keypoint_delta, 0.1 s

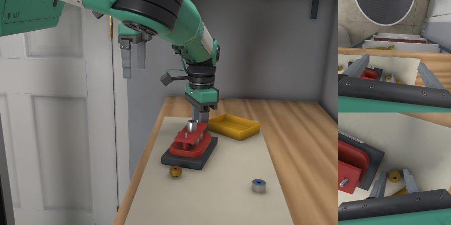R 85 358 935, 1 100 0, -29 0 96, 39. L -89 201 974, 0 100 0, 23 0 97, 110. Camera 382, 0 31 95, 100 -1 0

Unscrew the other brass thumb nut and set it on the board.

R500500500501500496498500504 L500500500500499499500500499
